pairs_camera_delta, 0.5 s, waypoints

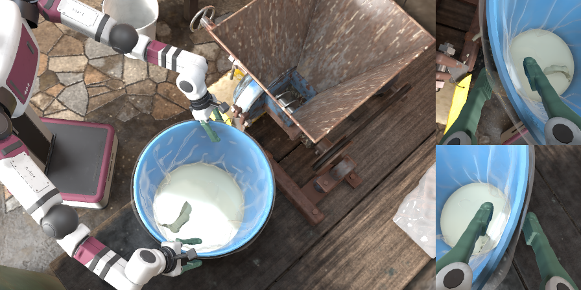R -64 308 1211, 58 5 81, 0 100 -7, 45. L 0 -45 1344, 38 68 63, -34 73 -59, 45. Camera 2141, 9 -34 -94

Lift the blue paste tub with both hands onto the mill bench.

R: position x=-31 y=-22 z=-77 rotation rx=-0.9 ry=+0.1 rz=-1.1 | L: position x=+0 y=-33 z=-71 rotation rx=+0.5 ry=-0.2 rz=+0.0
